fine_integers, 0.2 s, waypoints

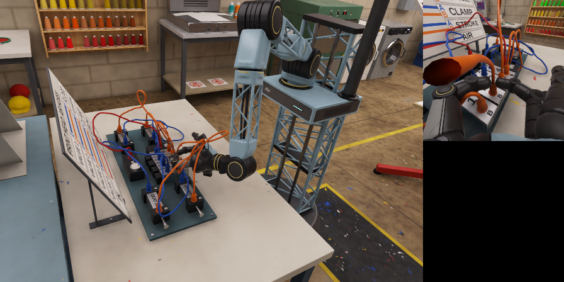R 720 91 87, 46 -85 -24, -88 -47 -2, 7, tips 0 -17 157, 30 119 162, 0 14 159, -30 118 162. Base. Camera 1107 930 746, -46 -71 -54, -87 49 8
72027,9137,8654,17757,-10879,14015,689,0,-1668,15714,3034,11901,16170,0,1351,15928,-3034,11823,16199,0,0,0

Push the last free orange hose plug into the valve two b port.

71819,9514,9590,17701,-10803,14063,3121,0,-2934,15775,3034,12459,15637,0,2509,16008,-3034,12442,15658,-2,1,4
